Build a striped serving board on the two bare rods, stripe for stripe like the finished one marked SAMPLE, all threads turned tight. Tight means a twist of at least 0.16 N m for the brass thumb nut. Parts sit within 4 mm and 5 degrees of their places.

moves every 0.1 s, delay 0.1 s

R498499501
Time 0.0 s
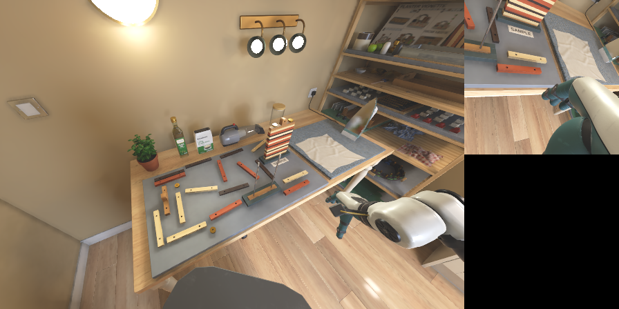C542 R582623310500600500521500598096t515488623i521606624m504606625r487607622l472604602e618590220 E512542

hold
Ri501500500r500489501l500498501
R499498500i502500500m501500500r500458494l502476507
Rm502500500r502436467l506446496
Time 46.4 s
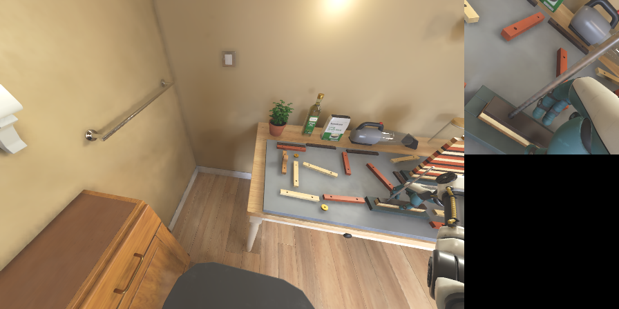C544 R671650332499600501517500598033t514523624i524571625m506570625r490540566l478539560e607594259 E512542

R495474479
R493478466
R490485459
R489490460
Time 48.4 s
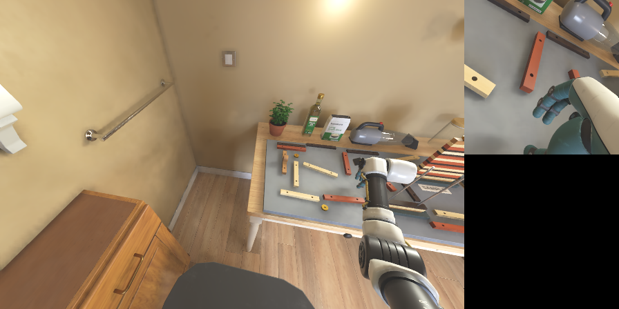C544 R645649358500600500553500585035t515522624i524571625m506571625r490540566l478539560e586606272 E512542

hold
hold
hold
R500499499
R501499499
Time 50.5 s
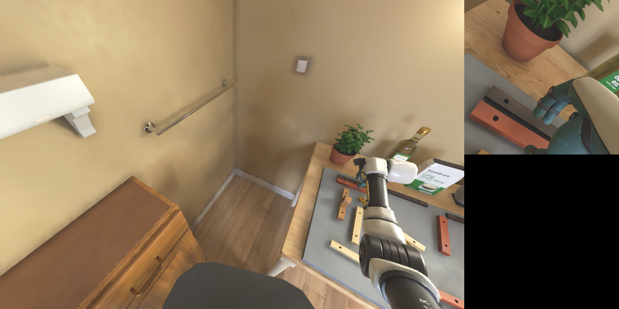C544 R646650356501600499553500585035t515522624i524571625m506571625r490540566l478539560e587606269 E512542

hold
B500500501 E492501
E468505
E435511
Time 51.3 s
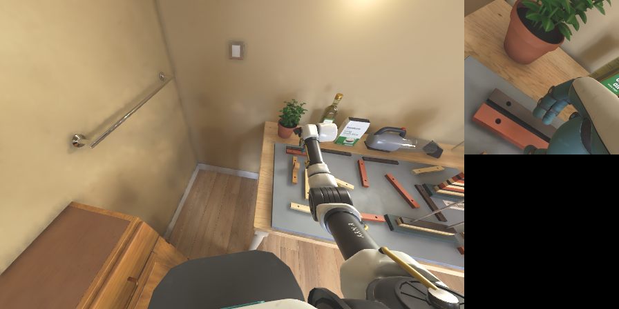C549 R573648411500600500508500600035t515522624i524571625m506571625r490540566l478539560e558604308 E485546

E433511
hold
hold
hold
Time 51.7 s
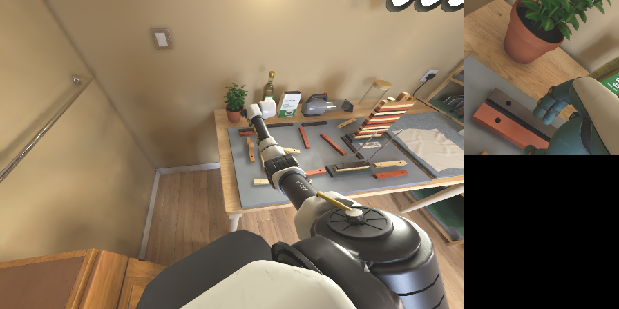C551 R530648423500600500486500599035t515522624i524571625m506571625r490540566l478539560e539603320 E472549

hold
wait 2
R507498497500500498500
R515498495499500497500
R523498493498500495500
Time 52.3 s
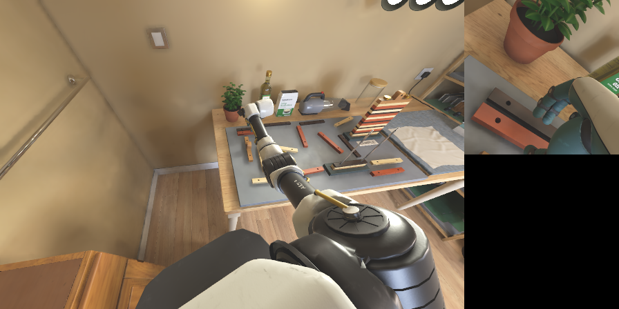C551 R531648423502600500485500599035t515522624i524571625m506571625r490540566l478539560e541604319 E471549

R525498493498500495500
R525498493499500495500
R524499493499500495500
R523502493498500495500
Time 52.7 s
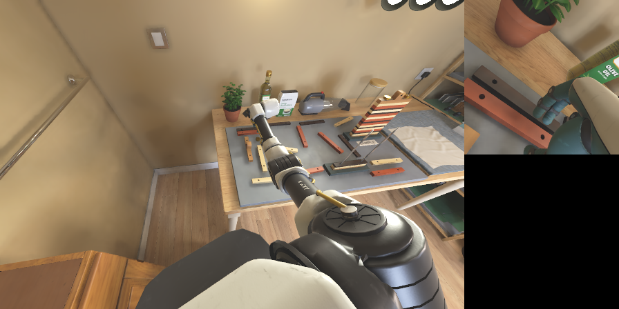C551 R540648421508600498485503599035t515522624i524571625m506571625r490540566l478539560e546605318 E471549

R520504494498500496500
R514509496
R507510497
R501508498
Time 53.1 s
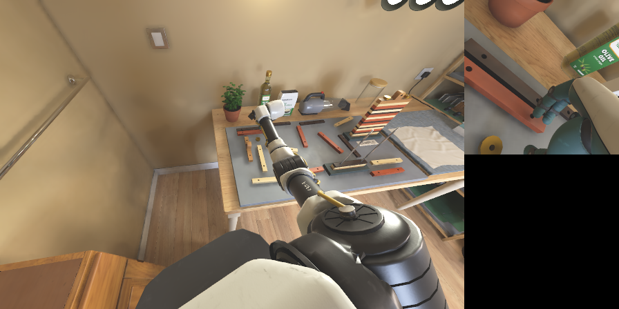C551 R547651420512599496485506599035t515522624i524571625m506571625r490540566l478539560e548605318 E471549

R499503497
R500500494
R501500489500500499500i500501501
R502500485
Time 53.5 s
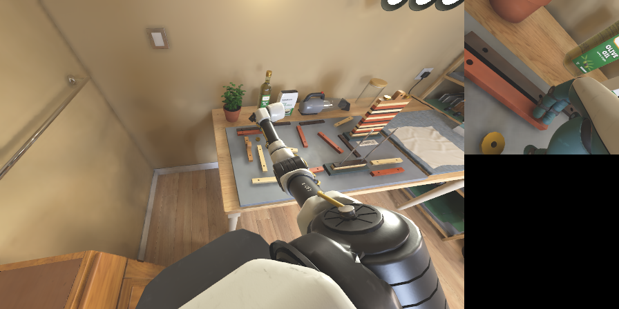C551 R548653419512599496485506599035t515522624i524572625m506571625r490540566l478539560e549606316 E471549

R502500483
R502501483
R501500485i500497500
R496494491499501501500
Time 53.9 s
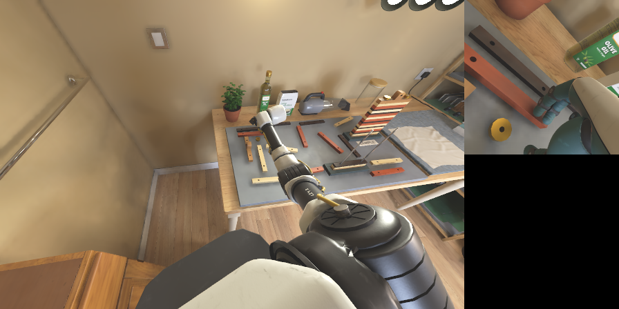C551 R548652414513599497485505599036t515522624i524574626m506571625r490540566l478539560e554610312 E471549

R489488497500502502500i500496499
R478484504501503504500
R470487507502504505500i500500499
R465490508502505506500i500502500
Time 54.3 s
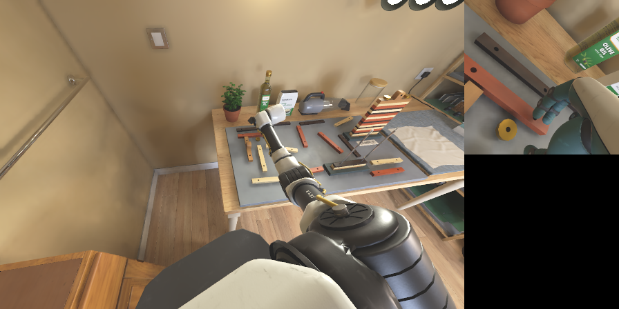C551 R543649413510599497488504599034t515522624i524570625m506571625r490540566l478539560e550610312 E471549

R465494508502506506500
R470495507502505506500
R477498505502504504500
R487498502502502502500
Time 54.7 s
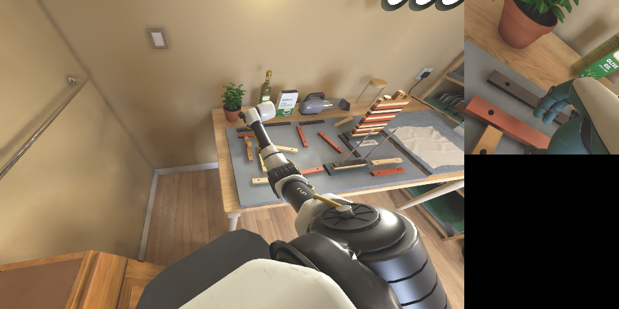C551 R531647417502600499495501600035t515522624i524572625m506571625r490540566l478539560e542609314 E471549

hold
hold
hold
R500505498500496500500
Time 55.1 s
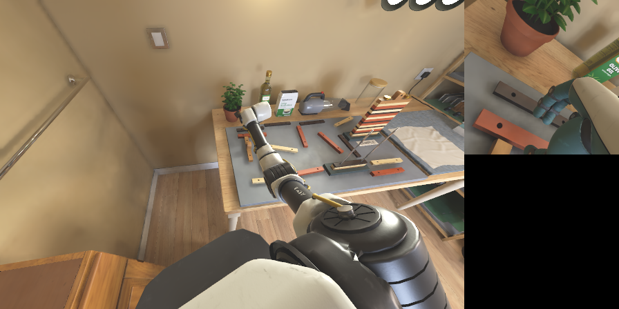C551 R528647418501600500496500600035t515522624i524572625m506571625r490540566l478539560e540610314 E471549

R499511497500493500500
R499517497500494500500
R499516498500497500500t500506500i500495500m500495500
R500514498t500502500i500499500m501500500
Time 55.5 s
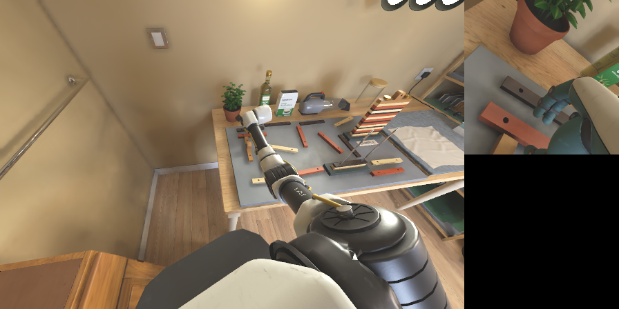C551 R528653417501600500489500599033t515523624i524571625m506571625r490540566l478539560e541610314 E471549

R500510499t500509498i499497499m500497499r500500499l501500499
Rt500505500i500496500m500496500r500501500l501500500
R499501498t500503500i500497500m500496500
Rt500501501i500498501m500497501
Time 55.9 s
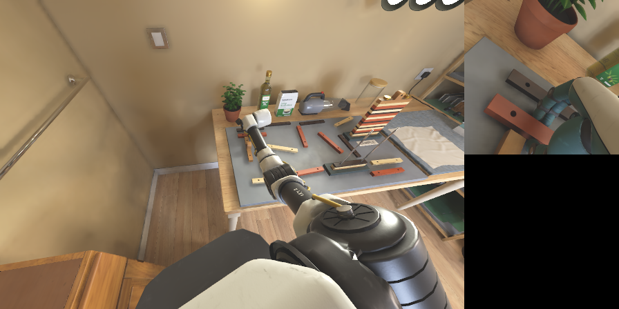C551 R528657417501600500489500599022t515529624i524567625m506566625r490540566l479539559e541610313 E471549

Rt500503500i500496500m500496500
Rm500496500
Rt500499500i500495500m500500499
Rt500506498i500498499m500498499
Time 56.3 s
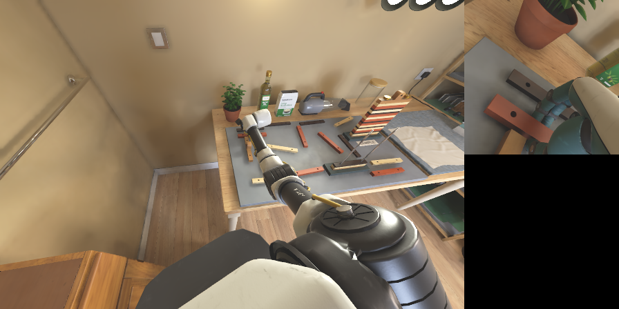C551 R528657417501600500489500599020t515529625i524564625m506564625r490541566l479539560e541611313 E471549

Rt501514496i499495499m500494498r500500497l500500498
R500498499t502523492i499492497m499490496
Rt502521493r500500497l501500497
Ri499490497m499490496r500500497
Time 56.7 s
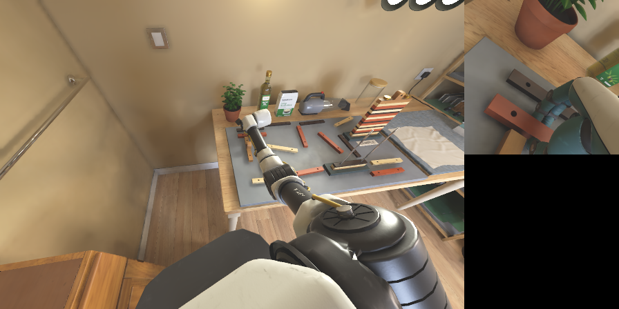C551 R528657417501600500489500599017t515532624i524564625m506564625r490541563l479539558e540610313 E471549

Rl501500498
Rr500500497l500500498
Rr500500497l500500498
hold
Rr500501497l500501498
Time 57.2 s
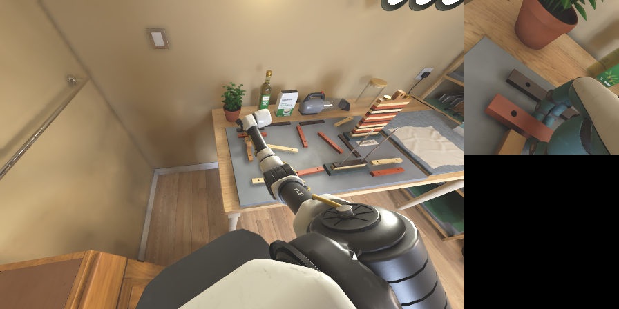C551 R528657417501600500489500599017t515532624i524563625m506563625r490540559l479540554e541610313 E471549

hold
R499497499
Rm500490496r500501498l500501498
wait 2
R499486498r499501499l500501499
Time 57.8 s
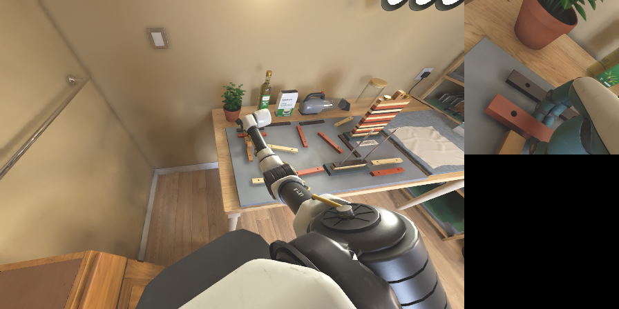C551 R528657417501600500489500599017t515532624i524563625m506563625r490542556l478541551e540610313 E471549

R501473498
R510458498500498500500
R521451496500496500500
R534444495500493500500
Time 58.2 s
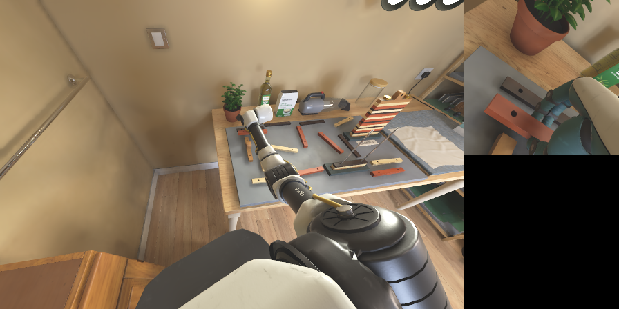C551 R530646417501600500488500599017t515532624i524563625m506563625r489542556l478542551e546609314 E471549

R543443493500491500500
R547443493500490501500
R549443493500490501500
R548443493500490500500
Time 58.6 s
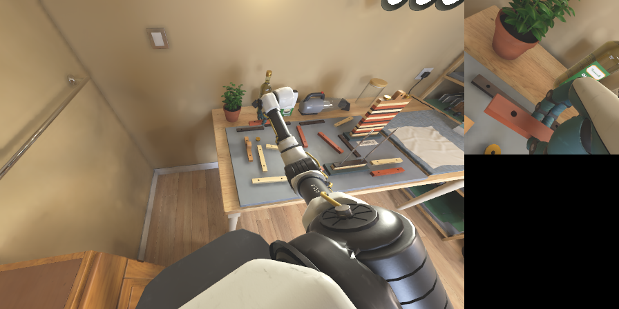C551 R546625415500600501476499597017t515532624i524563625m506563625r489542556l478542551e565600316 E471549

R549442493499490500500
R547442493499490500500
R547441493500490500500
R545442493500490500500
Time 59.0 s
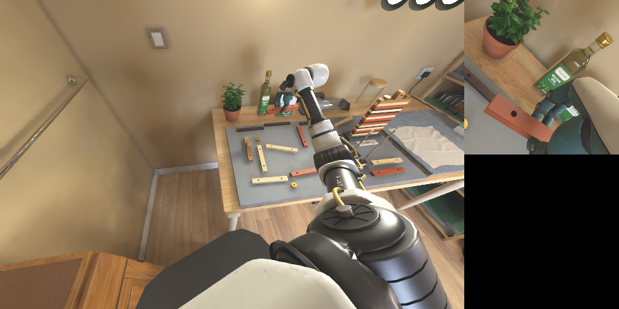C551 R564604413500600500463500593017t515532624i524563625m506563625r489542556l478542551e580585317 E471549

R541446493500491500500
R532457494500493500500
R522469495500496500500
R511483496500498500500
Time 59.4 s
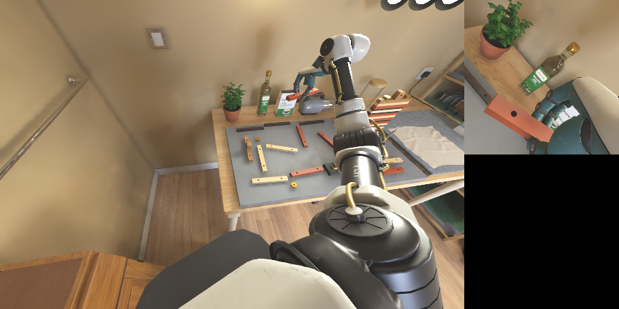C551 R579586411500600500453500588017t515532624i524563625m506563625r489542556l478542551e583573321 E471549

hold
hold
hold
B500500495
B497501483
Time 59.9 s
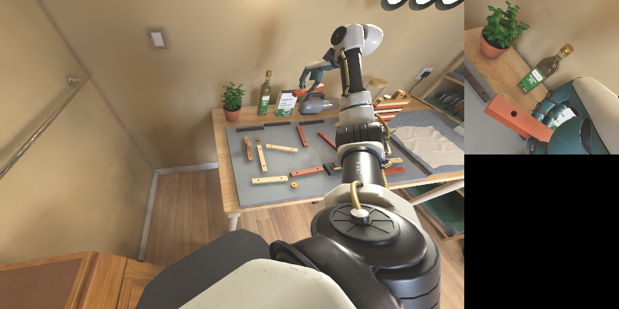C551 R581583411500600500452500588017t515532624i524563625m506563625r489542556l478542551e583572321 E471549

R500498498 B494501467
B491502451
B489502439
B487503432
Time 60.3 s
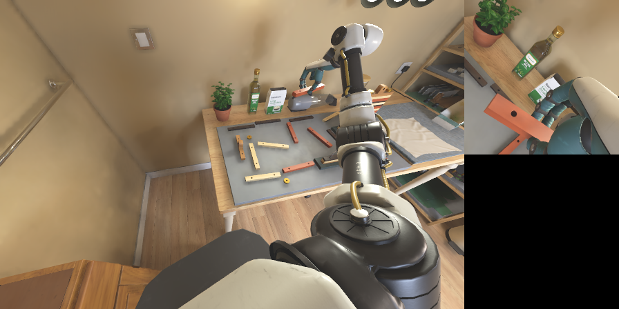C551 R581583410500600500453500588017t515532624i524563625m506563625r489542556l478542551e586572317 E471549

B487503432
B489503438
B491502449
B493501463
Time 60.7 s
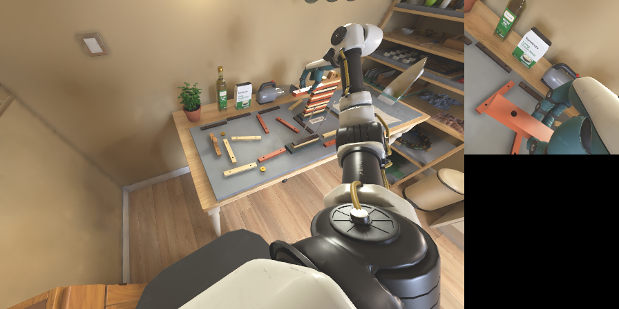C550 R581583411500600500453500588017t515532624i524563625m506563625r489542556l478542551e584572320 E471549

B496501481
hold
hold
R501506498501499500500 B500500500
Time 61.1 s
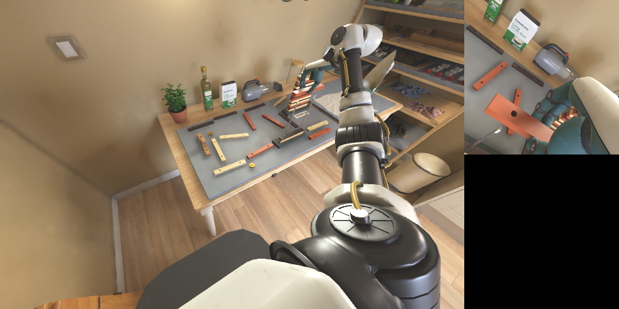C550 R581583411500600500453500588017t515532624i524563625m506563625r489542556l478542551e583572321 E471549

R505512495
R507514493
R503511495
R500509498
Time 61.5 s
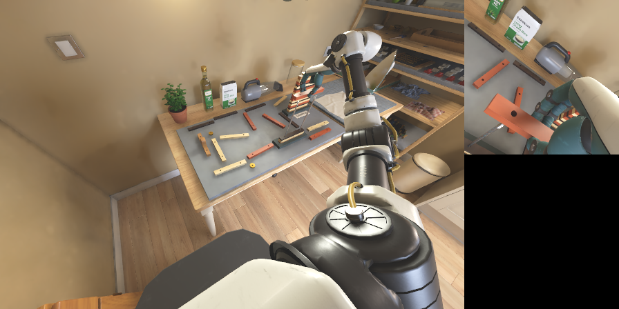C551 R583588410500600501452499588017t515532624i524563625m506563625r489542556l478542551e588573317 E471549

R498507499
R499506498t503520494i498490497r500501500
R499504498
R500502498
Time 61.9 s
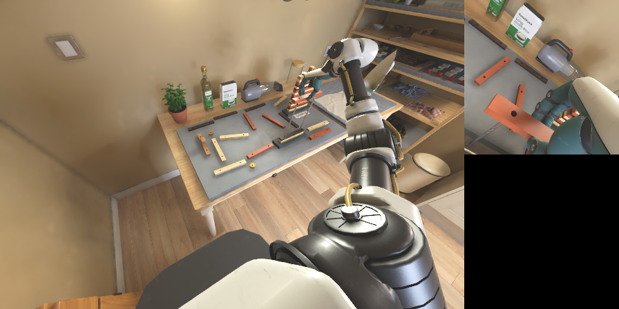C551 R583591410500600501452499588017t516532624i524563625m506563625r490543556l478542551e589574315 E471549

hold
hold
hold
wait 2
R499498497
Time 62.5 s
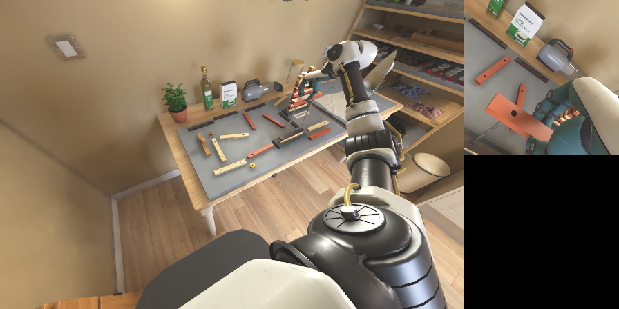C551 R583592410500600501452499588017t516532624i524563625m506563625r490543556l478542551e589574315 E471549

R498498497
hold
hold
hold
R501498499499499499500
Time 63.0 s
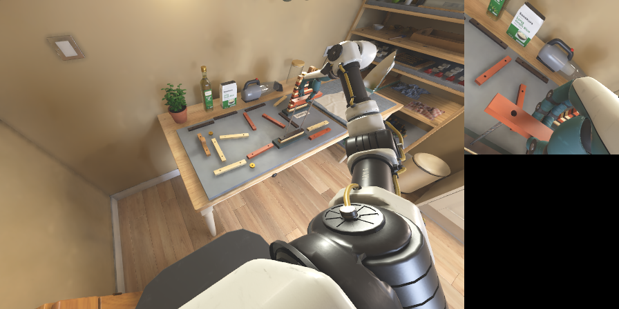C551 R582592410500600501452499588017t516532624i524564625m506563625r490543556l478542551e589574315 E471549

R501501500498498499500
R500517500498498499500
R499533499
R499530498
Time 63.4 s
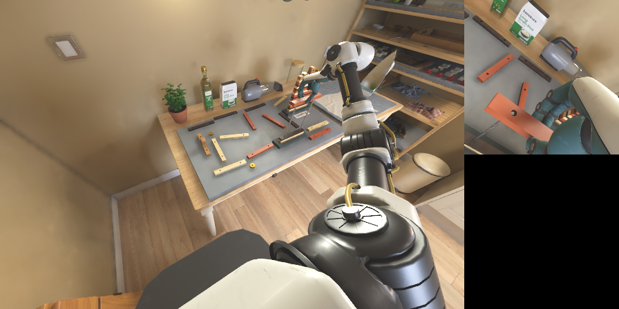C551 R583599410501600499450502587017t516532624i524564625m506563625r490543556l478542551e588576316 E471549

R500512498500500500500
hold
hold
hold
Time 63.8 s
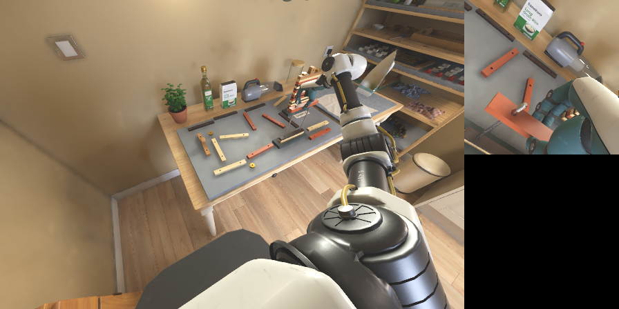C551 R583602410501600499450502587017t516532624i524564625m506563625r490543556l478542551e588577315 E471549

R500509497500499500500t501520493
R500522497501498500500
R501532497
R500533497
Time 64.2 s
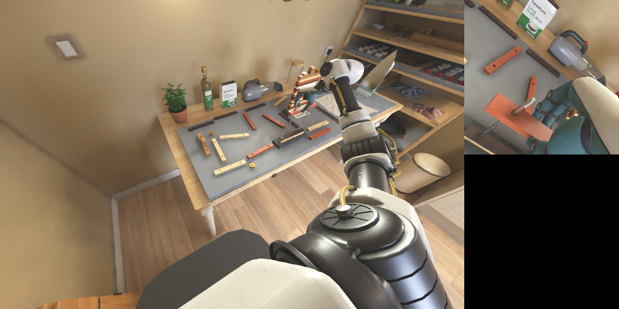C551 R583610410501600499448501586017t516532624i524564625m506563625r490543556l478542551e589579313 E471549

R500534498
R499535498
R499536498
R499535498
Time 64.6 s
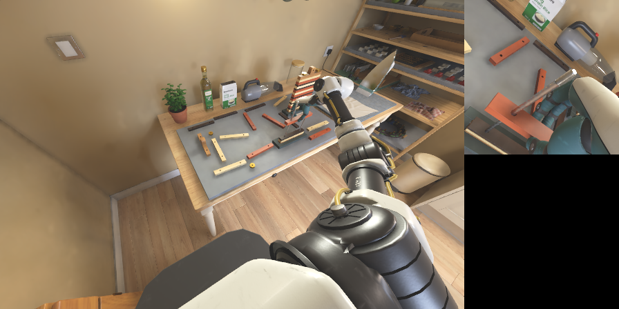C551 R583624410501600499448501586017t516532624i523564625m506563625r490543556l478542551e588584311 E471549

R499535498
R499533499
R499532498
R499529498
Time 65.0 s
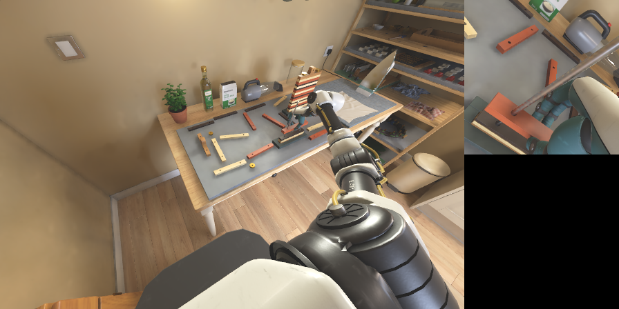C551 R583638410501600499448501586017t516532624i523564625m506563625r490543556l478542551e585589311 E471549

R500522498
R499515498t500515495i499492497m500492497
Rt500505499i500497499m500497499
R499500499t500499500i500501500m500501500
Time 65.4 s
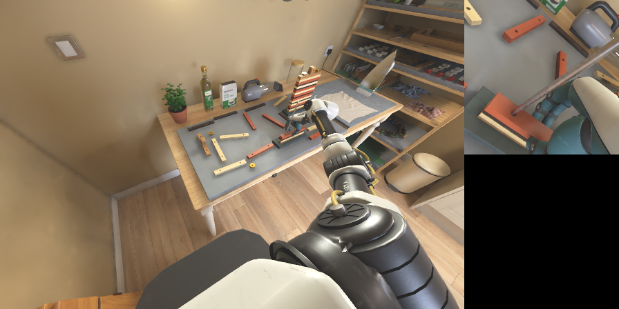C551 R583645410501600499448501586017t516531624i524564625m506563625r490543556l478542551e582592312 E471549

Rt500497500i500504500m500503500
Rt500496500i500505500m500505500
Rt500493499i500507500m500507500r500498504l501498503
Ri500504500m500504500l500499503
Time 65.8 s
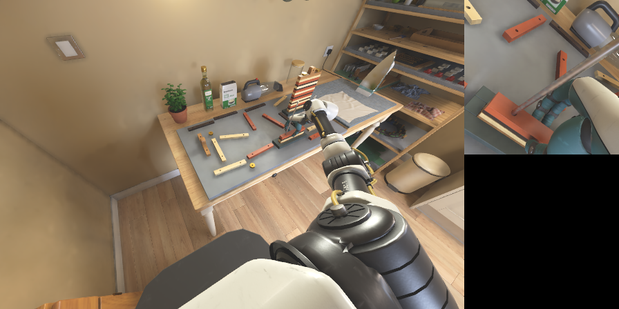C551 R583645410501600499448501586027t516526624i524569625m506568625r490543556l478542551e582592312 E471549

Rt499497500i500501500r500498507l501498506
Rr500500504l500499503
Rr500500502l501498503
Rr500500502l501499503
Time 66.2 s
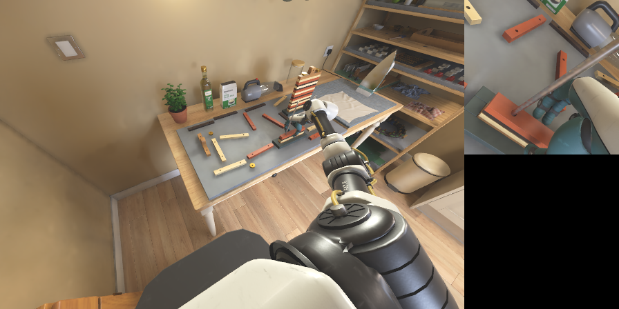C551 R583645410501600499448501586032t515523624i524570625m506570625r490541562l478539557e582592312 E471549

hold
Rr500500502
Rr500500502l500500501
R500491498t500499500i500502500m500502500
R500479498r500499501
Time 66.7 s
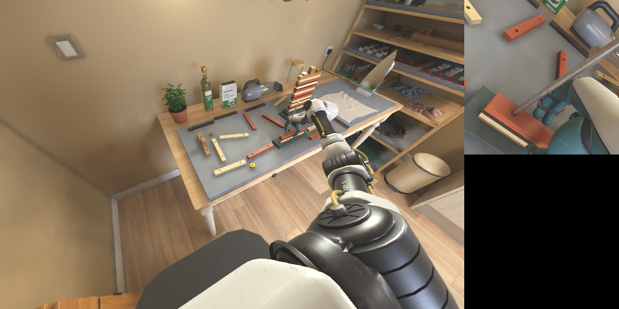C551 R583645410501600499448501586032t515523624i524570625m506570625r490541565l479539559e582592312 E471549

R500460498
R499443497t500499500
R499429497
R499424497
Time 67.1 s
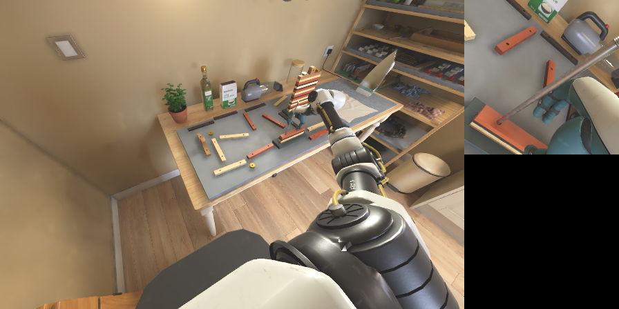C551 R583626410501600500448501586035t515522624i524572625m506572625r490540566l479539559e588585311 E471549

R499422498
R499423498
R499430498
R500438498
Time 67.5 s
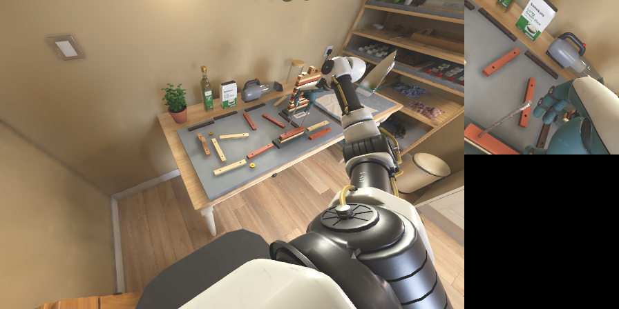C551 R583597410501600500448501586035t515522624i524572625m506572625r490540566l479539559e588575316 E471549

R495455497499499500500
R487470494500497500500
R471485490500492500500
R454495486500486500500
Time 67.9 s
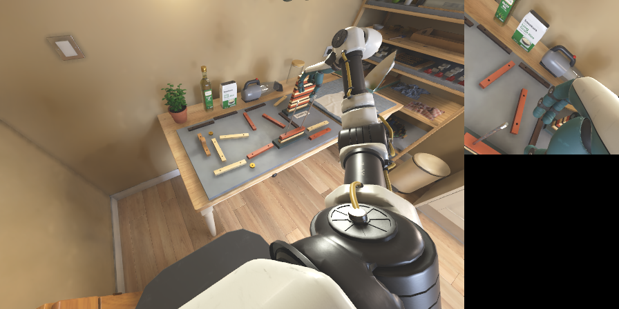C551 R579585408501600500445501583035t515522624i524572625m506572625r490540566l479539559e585573319 E471549

R438505483500481500500
R431514483500478500500
R430522485500476501500
R431528486500474501500
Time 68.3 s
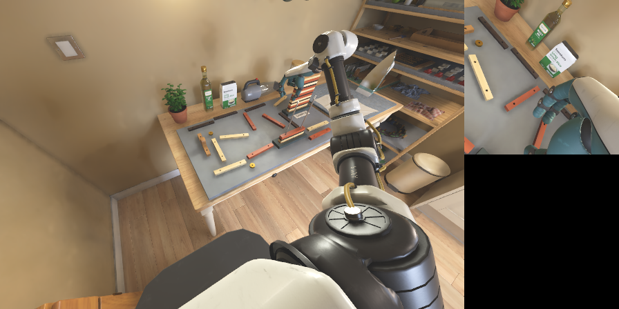C551 R554589403501600500424501565035t515522624i524572625m506572625r490540566l479539559e580580320 E471549

R433534487500473501500
R436537487500472500500
R438539486499471500500
R439541485500470500500
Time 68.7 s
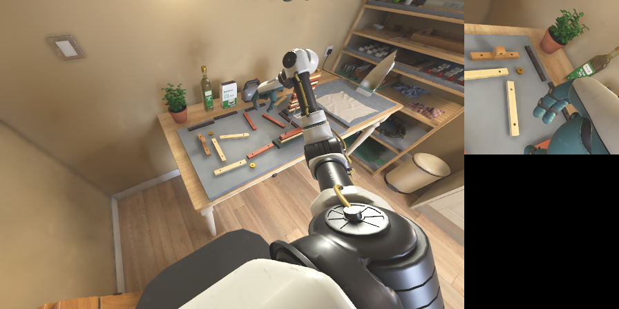C551 R529604398501600500406501533035t515522624i524572625m506572625r490540566l479539559e564591323 E471549

R442544485500469501500
R444547484500469501500
R447548483500470500500
R448550482500472500500
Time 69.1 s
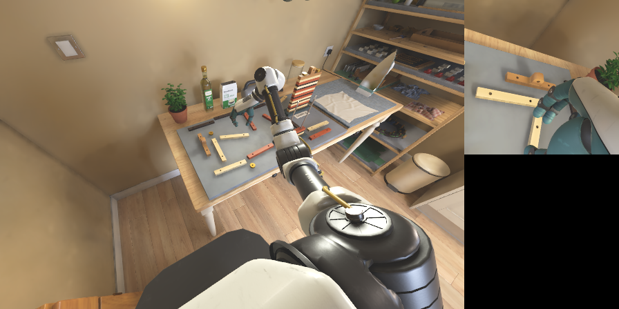C551 R508622393500600500400500493035t515522624i524572625m506572625r490540566l479539559e544598323 E471549

R451551482500475500500
R453551485500480500500
R460545488501484500500
R470534491501490500500
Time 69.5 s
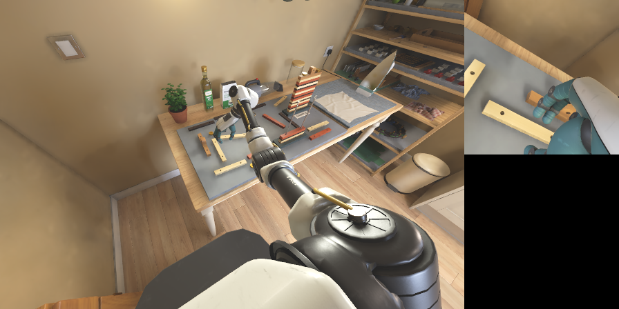C551 R489644387500600500407500463035t515522624i524572625m506572625r490540566l479539559e527599322 E471549

R482520495501494500500
R492509497
hold
hold
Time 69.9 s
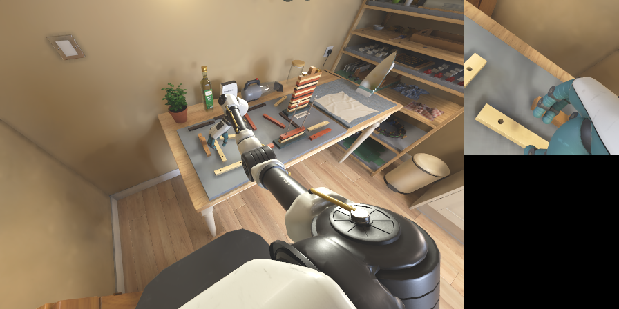C551 R486648386500600500409500460035t515522624i524572625m506572625r490540566l479539559e522598322 E471549

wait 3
R500498499
hold
hold
R500498499
hold
hold
R499505496
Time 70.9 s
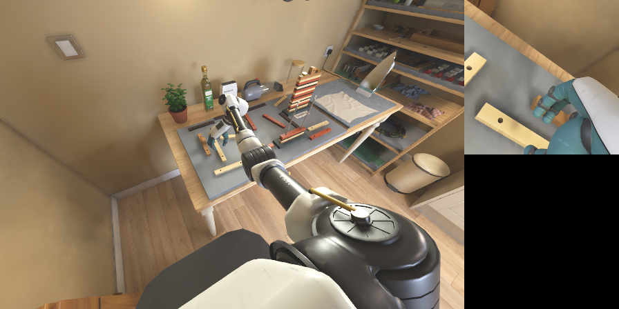C551 R486648386500600500408500460035t515522624i524572625m506572625r490540566l479539559e522598322 E471549

R498511495
R498516494
R499515497t500505500i500495500m500495500
R500513498i500489500m500489500
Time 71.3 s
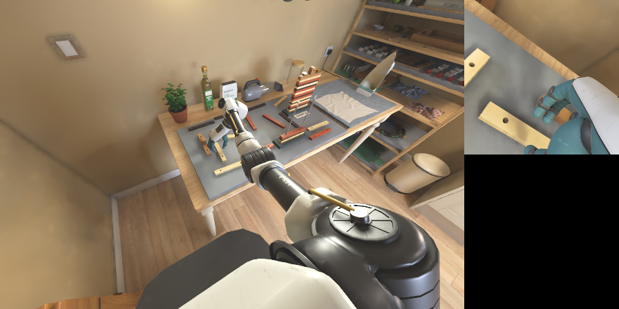C551 R485654385500600500408500460034t515523624i524571625m506571625r490540566l479539559e522599321 E471549

R500510498t500505500
Rt500505500i500495500m500496500
Rt500504500i500498500m500498500
Rt500504499
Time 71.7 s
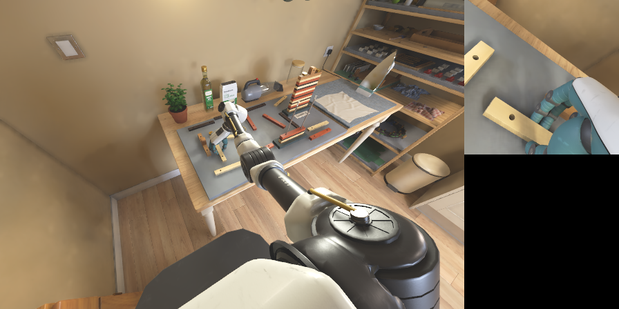C551 R485657385500600500408500460020t515528625i524562625m506563625r490540566l479539559e521599321 E471549

Rt501511497i499494498m500494498r500501498l500501498
Rt502518494i498490497m499491496r500500497l501500497
Rt502520493i498489496m499490495l501501497
Rt502520494i498488497m499489496r500500497l501501497
